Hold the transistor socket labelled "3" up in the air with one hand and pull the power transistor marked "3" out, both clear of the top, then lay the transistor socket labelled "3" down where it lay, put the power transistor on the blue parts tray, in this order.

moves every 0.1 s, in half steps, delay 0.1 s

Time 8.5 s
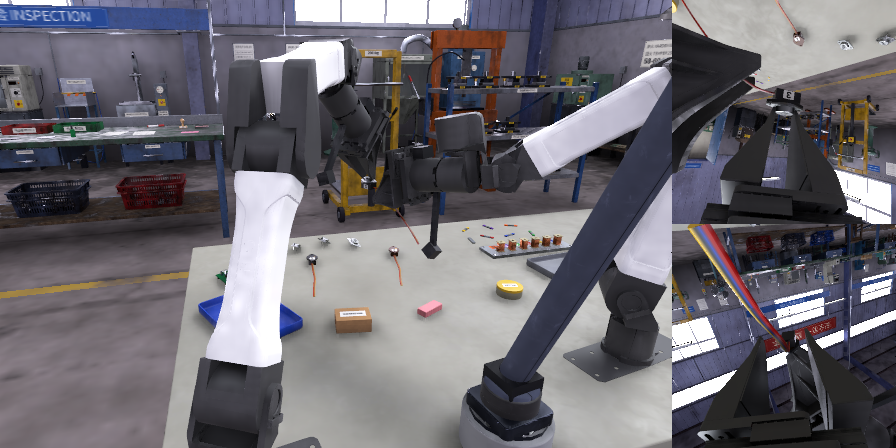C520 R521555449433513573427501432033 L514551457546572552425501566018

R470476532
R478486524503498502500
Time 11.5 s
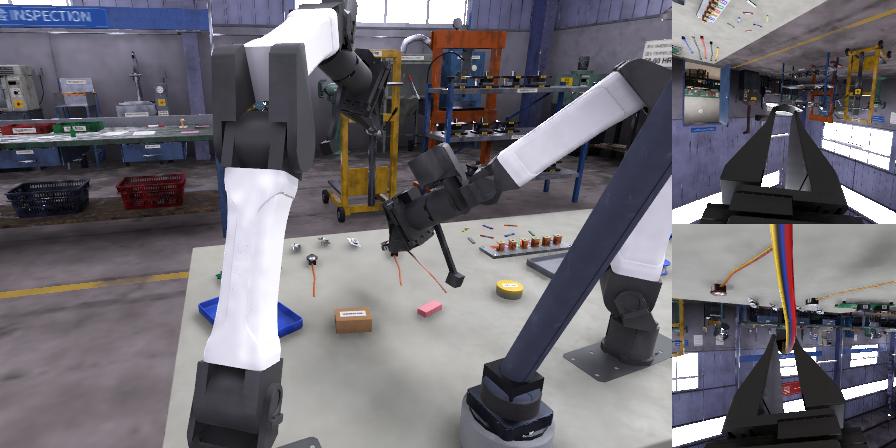C520 R527582449442548565433516428016 L516528461551551569425488565018

hold
hold
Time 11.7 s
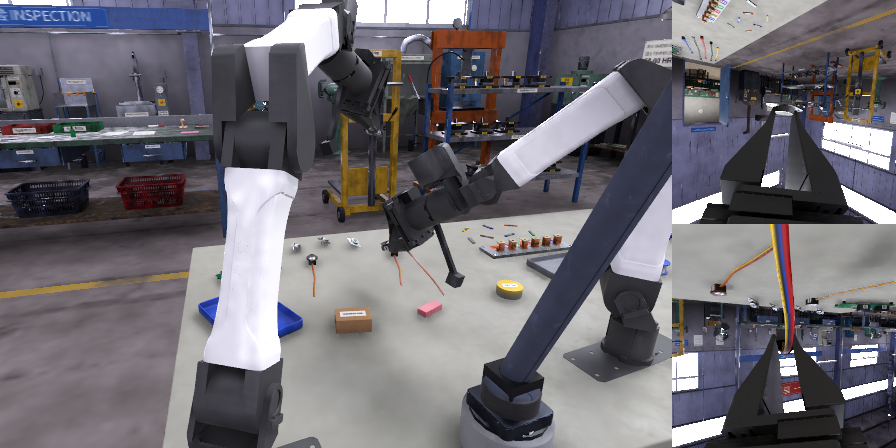C520 R527582449442548565433516428016 L516528461551551569425488565018

hold
hold
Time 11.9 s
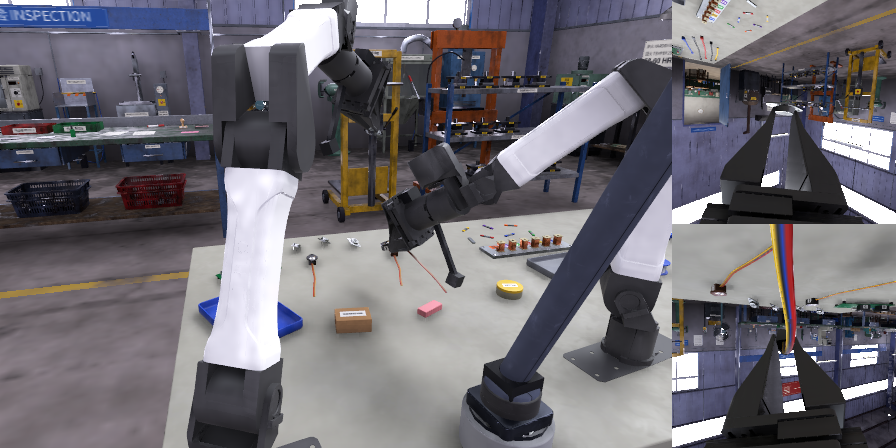C520 R527582449442548565433516428016 L516528461551551569425488565018

hold
hold
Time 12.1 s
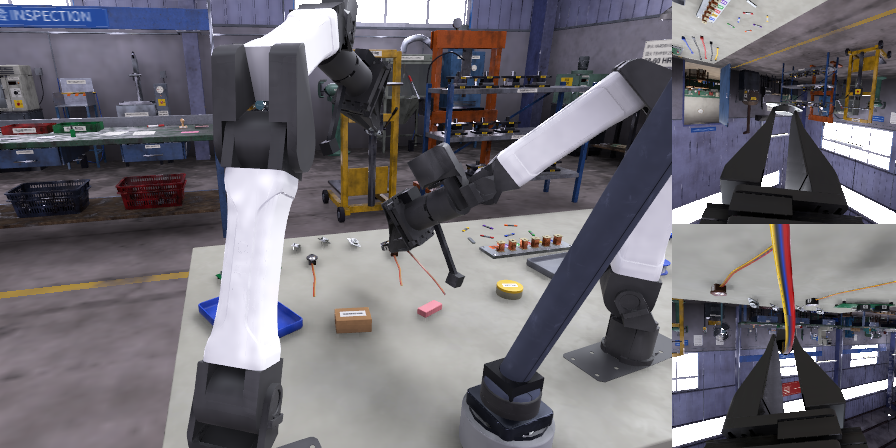C520 R527582449442548565433516428016 L516528461551551569425488565018

L492510487500502500500
L476526475497502500500
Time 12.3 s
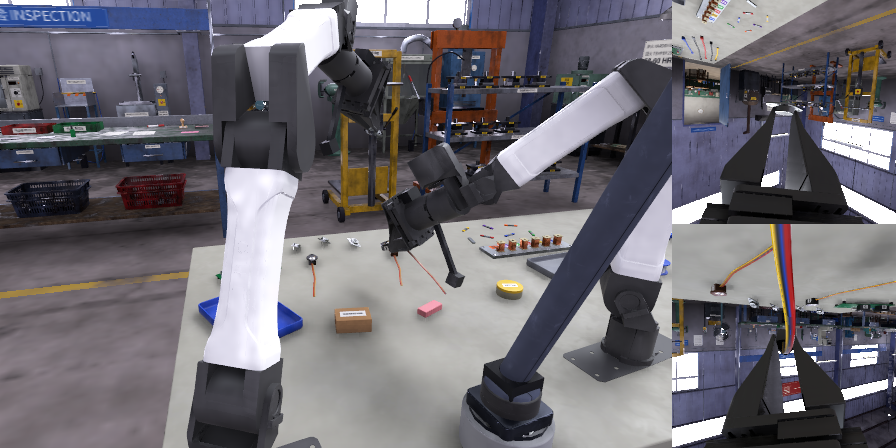C520 R527582449442548565433516428016 L516528461551551569425488565018

R499500509497504500500 L455548453493502503500
R493506520493512500500 L430560440492500501500
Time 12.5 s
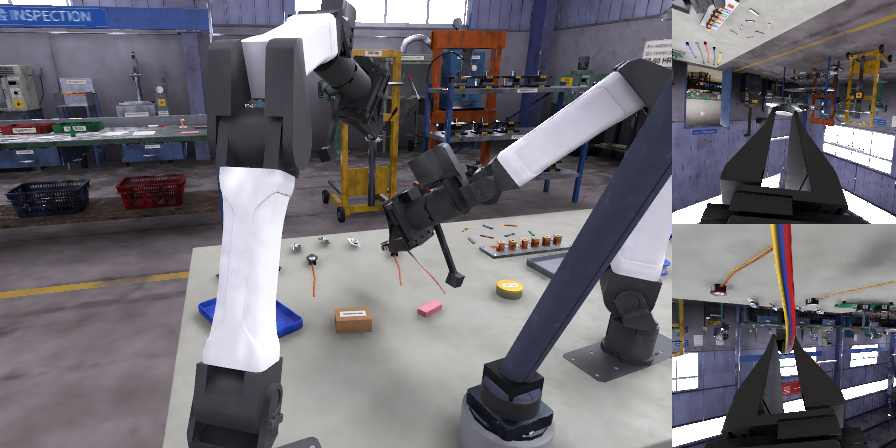C520 R527583449442548565432516428016 L514533459551553567425489566018

R483512534486522502500 L413568429490500503500
R475518549483530503500 L408572425490500503500
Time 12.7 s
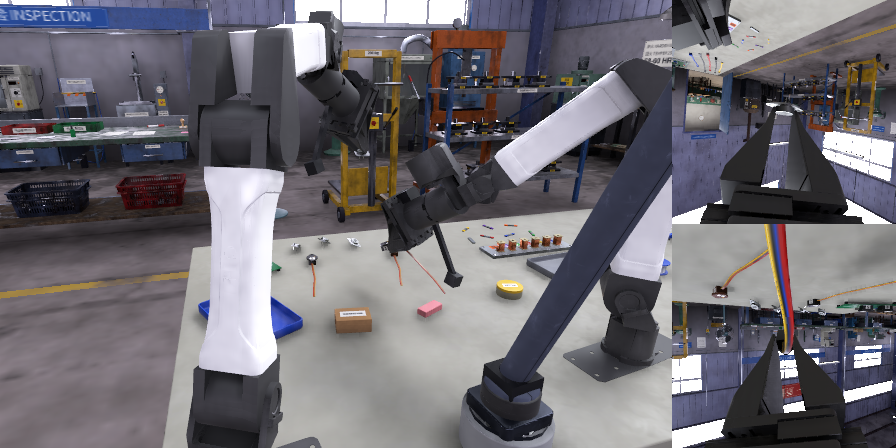C520 R526583450444550566430514430016 L508539454550557565425491566018

R473524555480536503500 L411574425490500503500
R475526556479538502500 L411578425488500504500
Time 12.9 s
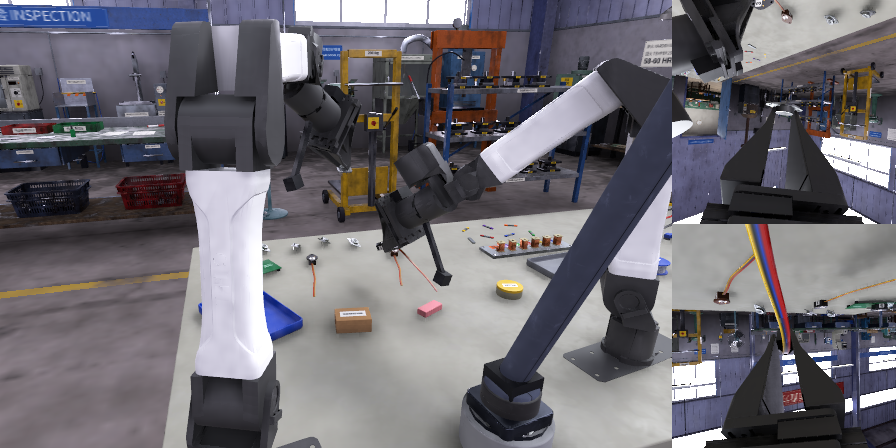C520 R524585454449552568424510435016 L500546448549559564425492566018

R475528556476540503500 L413582426488500504500
R477528557479540502500 L412582427488500504500
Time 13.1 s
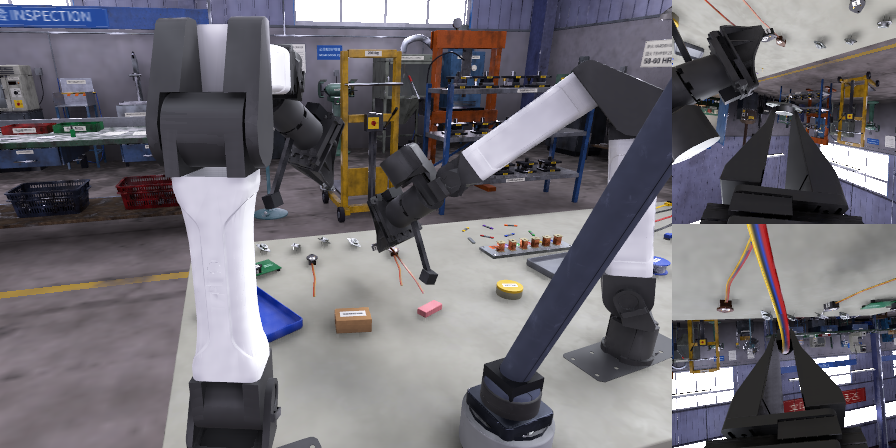C520 R521587458455556569418505443016 L492553442548563561425494566018

R479534554479536502500 L413582426488500504500
R480540549483532500500 L411580425488500504500
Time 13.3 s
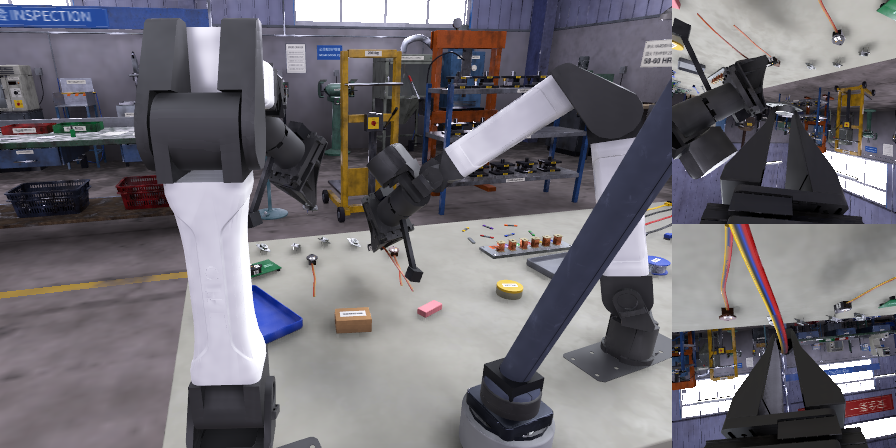C520 R519589462462560570412500452016 L485561436547566558425496565018

R487546540488522499500 L414582424488500504500
R492548529 L417582424489500502500
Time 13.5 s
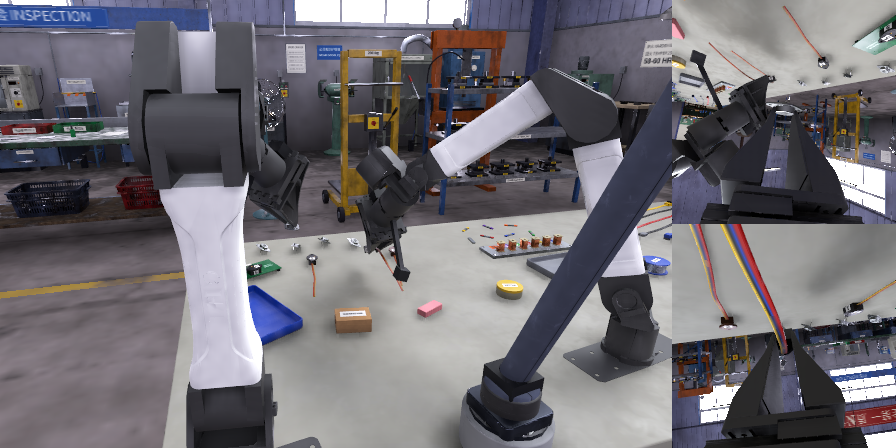C520 R517592466468564570408497460016 L477568430546569556424497565018

R503546517495506497500 L427582431490500500500
R504536512497504498500 L438582439493500500500
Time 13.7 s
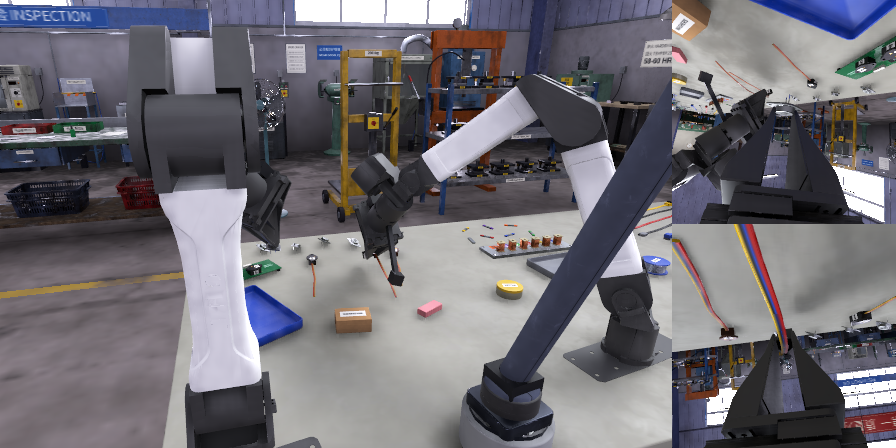C520 R517597467470566569408498462016 L470575424544572554424498565018

R503522510 L452578454496500499500
L463574466
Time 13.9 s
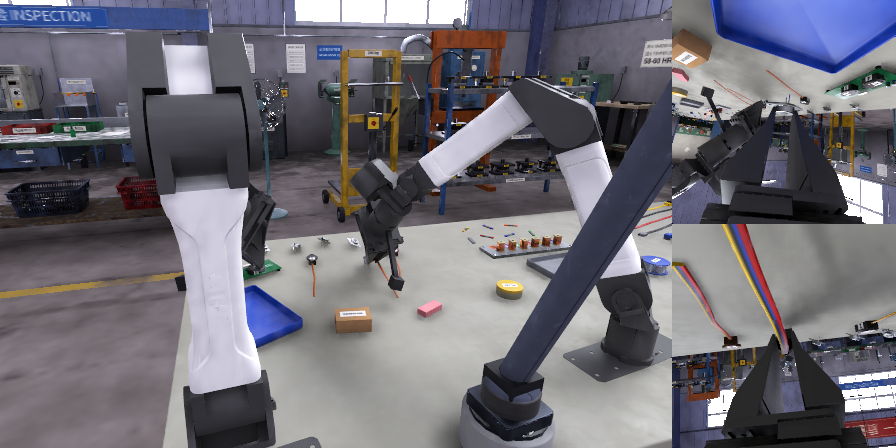C520 R518599468471567569407498462016 L464582419544573552424500565018

R499508504 L473562479
L483552486
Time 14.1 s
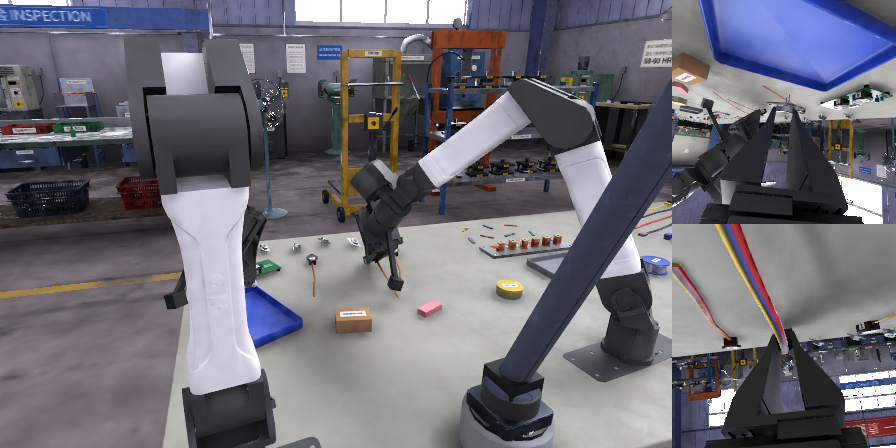C520 R517599468471566569407498463016 L461588417544573552424500565018

L493534490
L499520494
